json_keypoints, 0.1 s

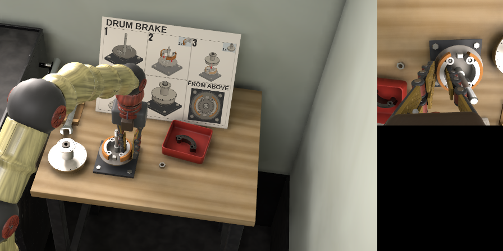R 612 29 65, -1 0 -100, -40 92 1, 21. Base. Camera -323 -588 1447, 60 28 -75, 49 -87 7
{"arm": {"points": [612.7, 29.0, 185.0, 620.1, 10.7, 64.9, 603.8, 47.9, 65.1]}, "base": [0.0, 0.0, 0.000]}

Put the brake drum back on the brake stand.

{"arm": {"points": [613.8, 26.8, 203.9, 621.3, 8.5, 83.8, 605.1, 45.8, 84.0]}}
